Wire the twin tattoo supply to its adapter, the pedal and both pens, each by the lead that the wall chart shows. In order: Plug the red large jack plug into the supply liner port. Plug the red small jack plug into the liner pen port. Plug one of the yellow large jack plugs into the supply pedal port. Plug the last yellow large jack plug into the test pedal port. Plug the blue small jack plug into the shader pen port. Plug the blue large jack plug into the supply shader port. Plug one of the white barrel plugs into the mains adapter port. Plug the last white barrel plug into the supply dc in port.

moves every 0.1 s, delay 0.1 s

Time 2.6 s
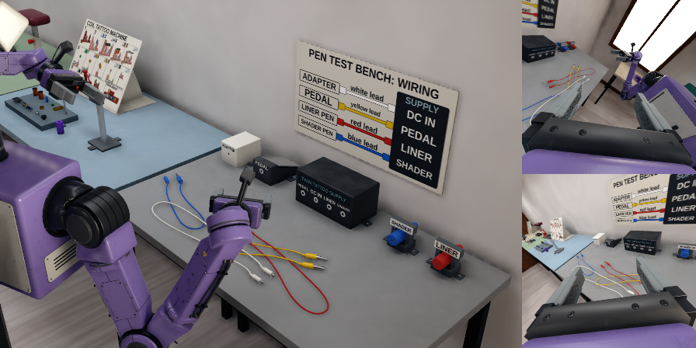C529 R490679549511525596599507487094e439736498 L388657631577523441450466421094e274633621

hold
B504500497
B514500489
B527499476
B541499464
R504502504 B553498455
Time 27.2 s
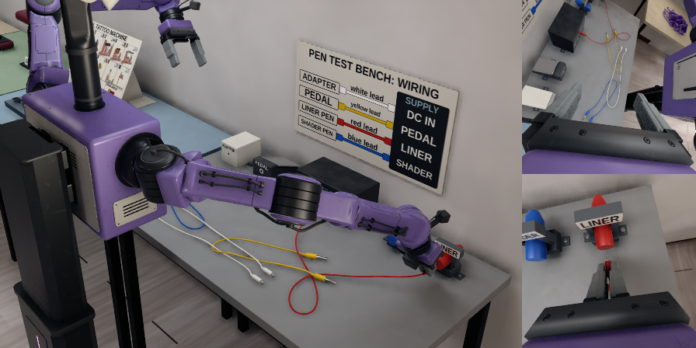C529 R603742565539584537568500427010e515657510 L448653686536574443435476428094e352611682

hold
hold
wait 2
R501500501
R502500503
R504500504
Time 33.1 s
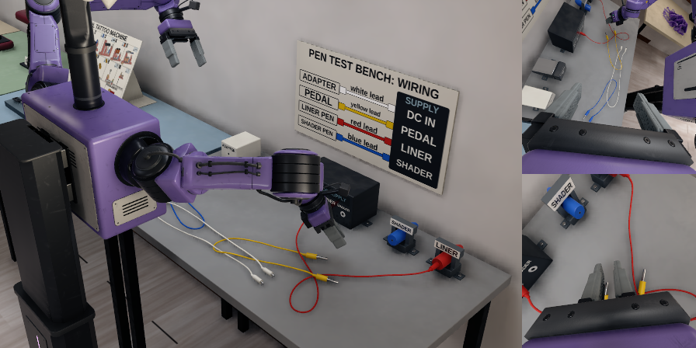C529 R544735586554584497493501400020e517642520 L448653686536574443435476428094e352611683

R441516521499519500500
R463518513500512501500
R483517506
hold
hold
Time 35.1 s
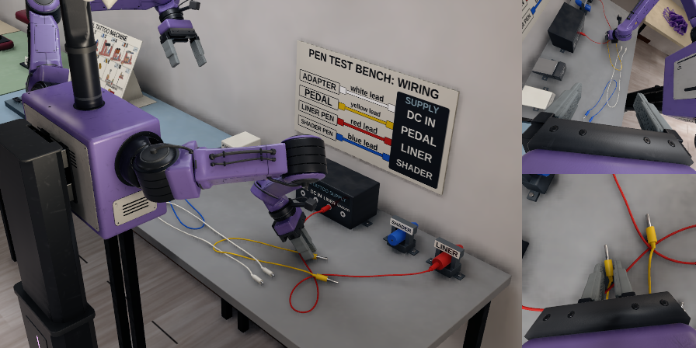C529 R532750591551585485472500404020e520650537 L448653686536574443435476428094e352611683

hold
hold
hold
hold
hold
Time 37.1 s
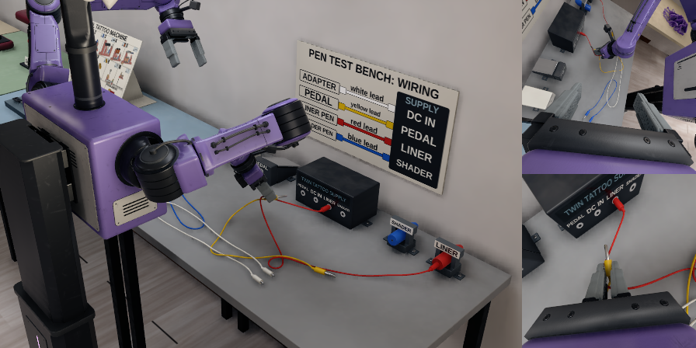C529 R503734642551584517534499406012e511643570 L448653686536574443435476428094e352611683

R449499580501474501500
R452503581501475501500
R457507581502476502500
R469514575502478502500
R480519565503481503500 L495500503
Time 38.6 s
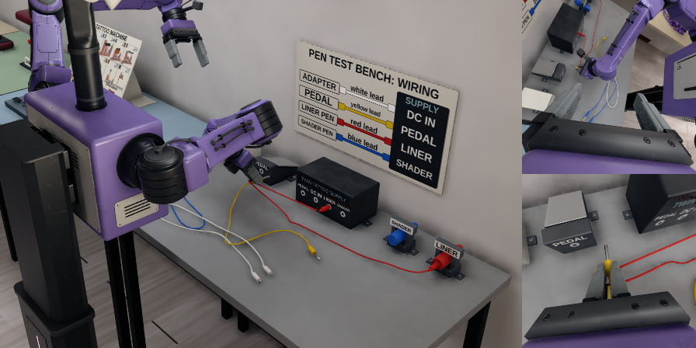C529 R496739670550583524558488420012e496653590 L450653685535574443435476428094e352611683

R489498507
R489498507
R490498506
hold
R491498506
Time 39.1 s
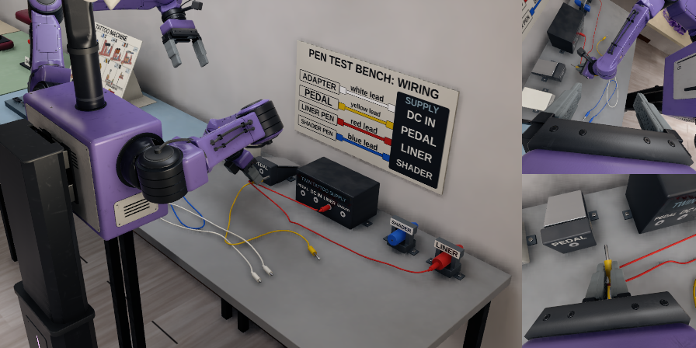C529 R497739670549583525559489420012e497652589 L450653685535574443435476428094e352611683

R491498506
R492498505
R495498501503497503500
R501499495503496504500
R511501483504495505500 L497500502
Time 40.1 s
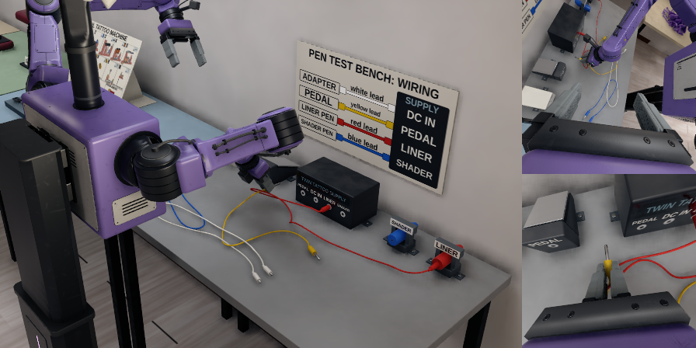C529 R509740656539585536567500426012e513651568 L449653686536574443435476428094e352611683

R533508476 L500500500
R524507488
R515505495
R508503499 L499500501
hold
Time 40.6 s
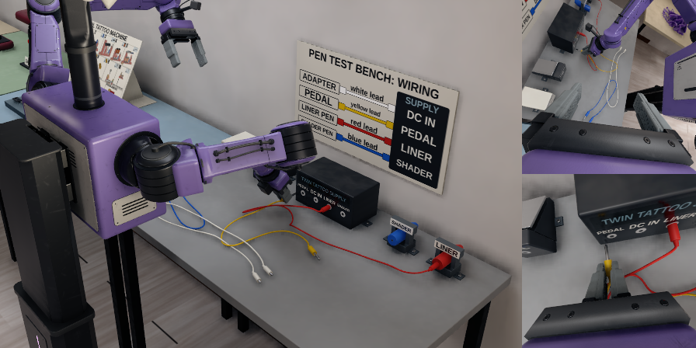C529 R518742650537585539569503428012e516652559 L449653686536574443434476428094e353611683

R501501500
hold
hold
hold
hold
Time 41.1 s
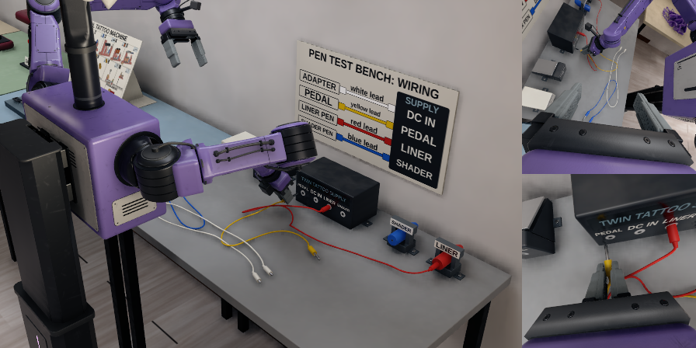C529 R518743650537585539569503428012e516653559 L449653686535574443434476428094e352611683

R502499498
R504498497
R506498496
R506498495
hold
hold
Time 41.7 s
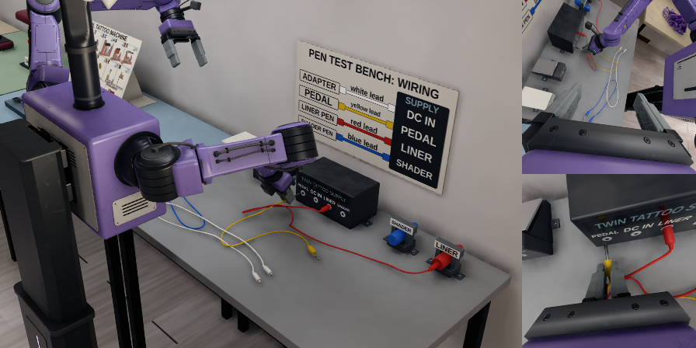C529 R520742649537585539569503428012e517652558 L449653686536574443434476428094e352611683

R501499499
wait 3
R501500500
R502500501
R504500502
R505500503
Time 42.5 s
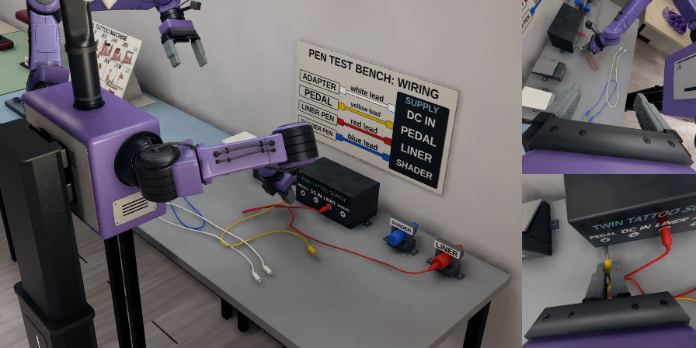C529 R521742649537585539569503428012e517652557 L449653686535574443434476428094e352611683

R506500504
R506500504
R505500505
R505500505
R505500505
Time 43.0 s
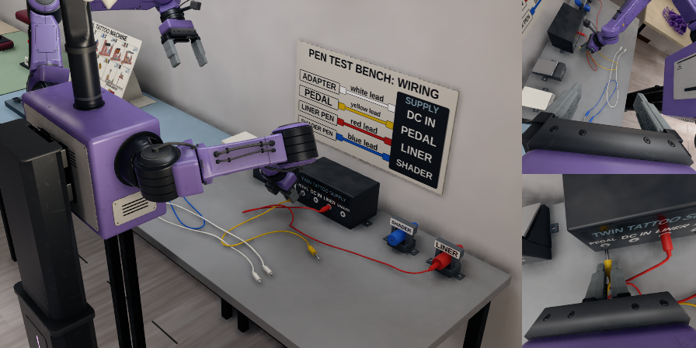C529 R523742650537585539569503428012e517653558 L449653686535574443434476428094e352611683

R506500505
R506500505
R506500505
R506500505
R507500506
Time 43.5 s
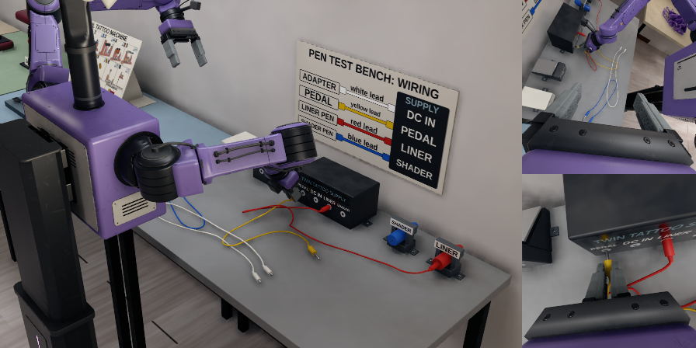C529 R524742652537585538569503428012e516653559 L449653686536574443434476428094e352611683

R508500507
R508500507
R507500506
R508500507
R509500508
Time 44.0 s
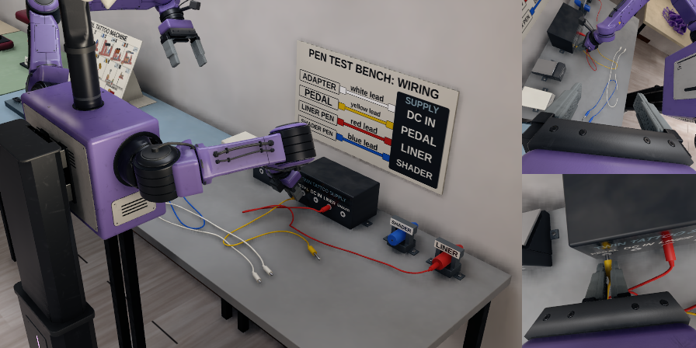C529 R526742653536585538569503428012e516654560 L448653685536574443434476428094e352611683

R511500509
R512500510
R511500510
R510500508
hold
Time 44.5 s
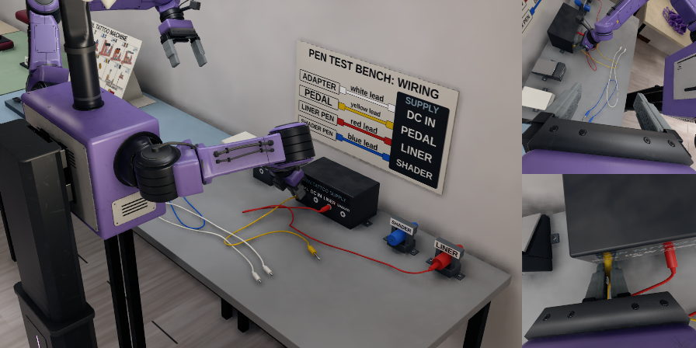C529 R528742655536585538569503428012e516654562 L448653685536574443434476428094e352611683

hold
hold
hold
R504500503
R500500499
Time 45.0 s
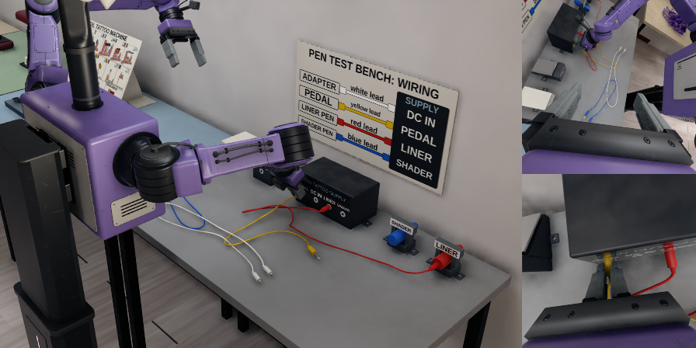C529 R528742655536585538569503428012e515654562 L448653685536574443434477428094e352611683

R499500499
hold
R499500499501499500500
hold
hold
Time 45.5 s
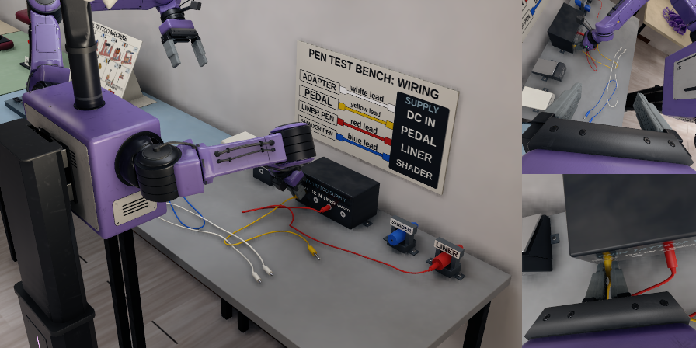C529 R528742655536585539569503428012e516654561 L449653686536574443434476428094e352611683

hold
R499500499500500500510
R499500499500500500508
hold
hold
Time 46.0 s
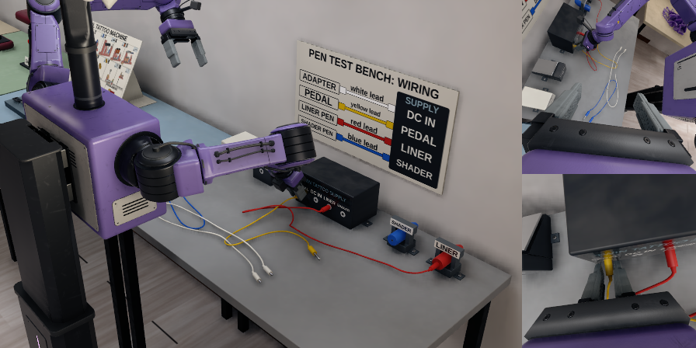C529 R527742655536585539569504428020e516654561 L449653686535574443434476428094e352611683

R500498500
R498493497
R495486492500502500500
R494480484500510500500
R494478476499521500500
R497480468499531501500
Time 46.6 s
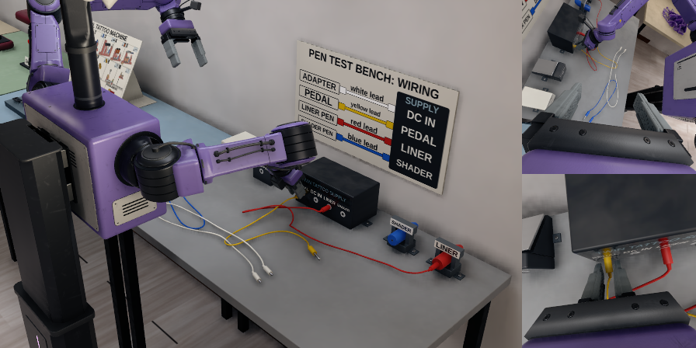C529 R526738652538585538566504425020e516651558 L449653686535574443434476428094e352611683

R499484464499538501500
R502489462499542501500
R504494461499544501500
R506497461498545501500
R506500461498545501500
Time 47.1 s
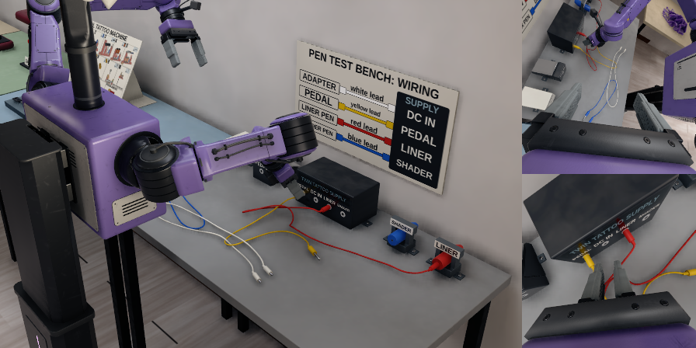C529 R526733639549585516525504403020e516646559 L449653686535574443434476428094e352611683

R506502461498546501500
R505503462498546500500
R505503462498545500500
R504503462498545501500
R504503462499545501500
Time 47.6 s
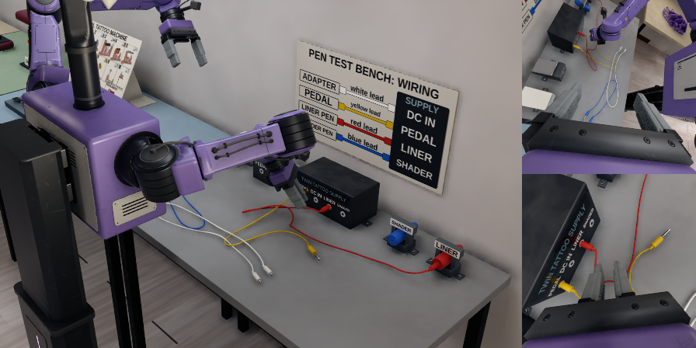C529 R529734627550586489474502404020e515647560 L449653686535574443434476428094e352611683

R503504462499545501500
R503505462499545501500
R503507462498544501500
R503510463498541501500
R503512466498536501500
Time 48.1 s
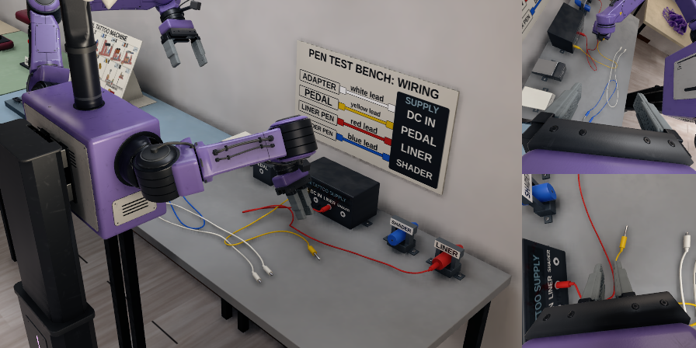C529 R530736611532586461422501437020e517650558 L449653686536574443434476428094e352611683

R503514473499525500500
R503514480
R502511488500506500500
hold
R501503497
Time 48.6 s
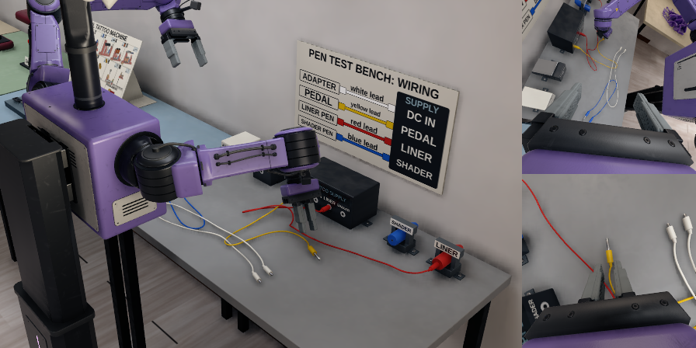C529 R531740603520586453408500460020e518654554 L449653686536574443434476428094e352611683

hold
hold
hold
R501505497
R502511493
R504520489
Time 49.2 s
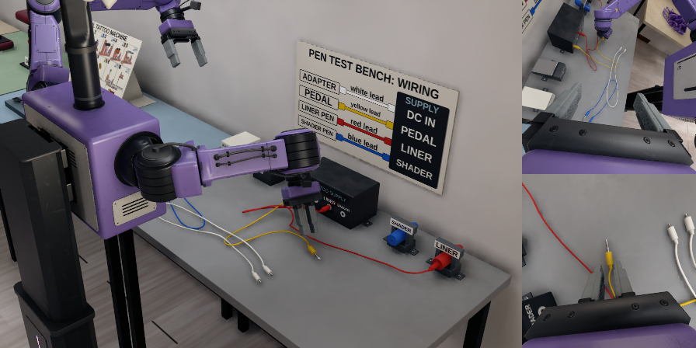C529 R532742602520586453408500461020e518654554 L449653686536574443434476428094e352611683

R506525485500501500500
R506524486
R505519488
R503512493
hold
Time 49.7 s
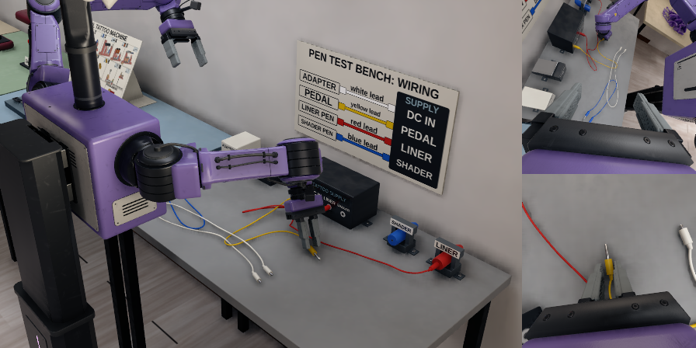C529 R534750597519586453408499461020e519659552 L449653686535574443434476428094e352611683

hold
R500501500500500500480
hold
hold
hold
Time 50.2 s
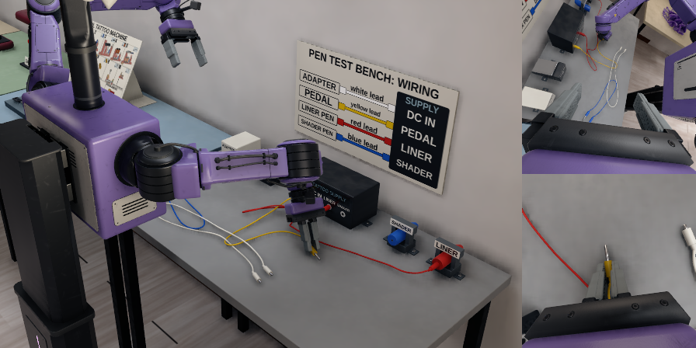C529 R534750597519586453408500461012e519659552 L449653686535574443434476428094e352611683

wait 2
R500492500500499500500
R499481501500496500500
R497463506500488500500
R492450515500479500500
R481452532500469500500
R470463548500462500500
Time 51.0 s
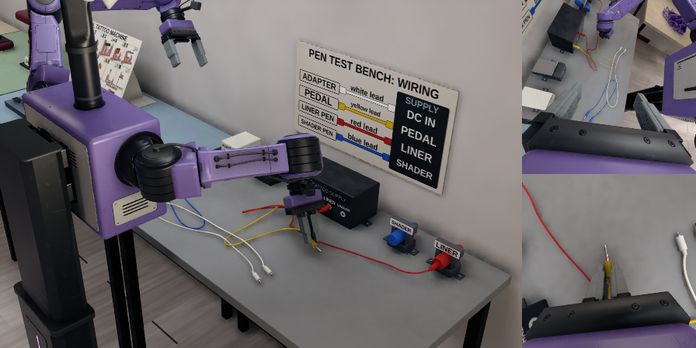C529 R533740599525586456413500450012e519651550 L449653686535574443434476428094e352611683

R462478561499458500500
R459489567500456500500
R458496568500455500500
R457499567501455500500
R457500566501455500500
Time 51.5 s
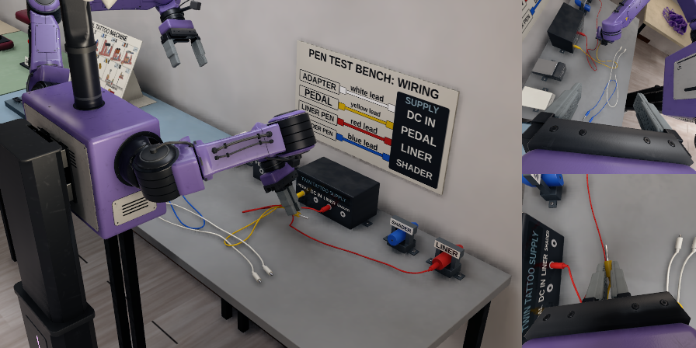C529 R519733621544586474451499413012e513646565 L449653686535574443434476428094e352611683

R456500566501455500500
R456500567501455500500
R455500568501454500500
R454500569501454500500
R452500571501454500500
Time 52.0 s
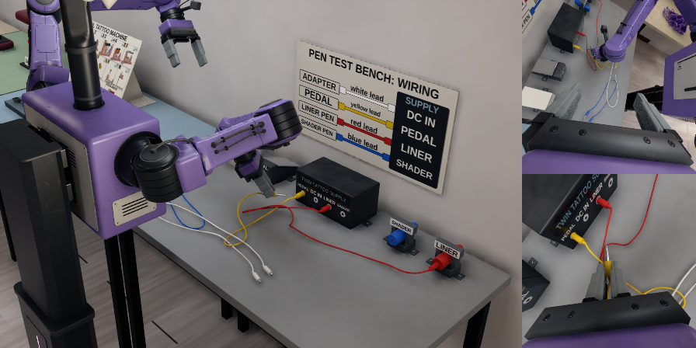C529 R503733646551586502506499400012e506647578 L449653686535574443434476428094e352611683

R453502574501455501500
R456507576501456501500
R471515571501461501500
R487523562501468500500
R501524546502479500500 L500500500
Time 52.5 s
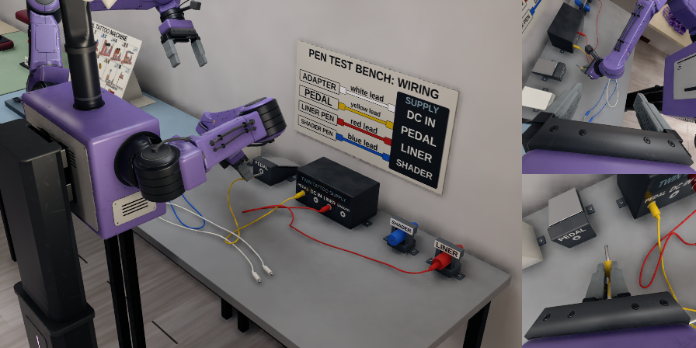C529 R488735672542586528557499418012e498654589 L449653686536574443434476428094e352611683

R508521530502488500500
R508514516
hold
hold
R502501501
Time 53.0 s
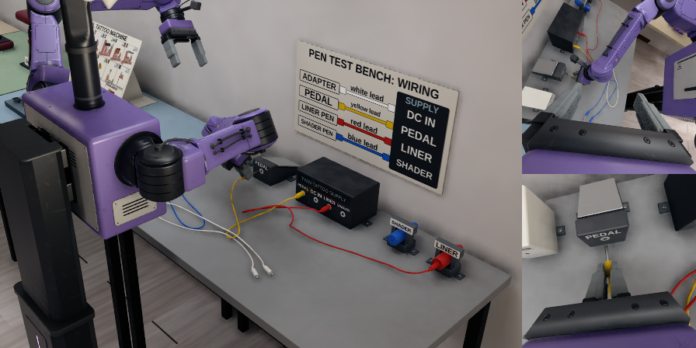C529 R489742682537586535568500427012e495660591 L449653686535574443434476428094e352611683

hold
hold
hold
hold
R501500500
R503500501500499501500
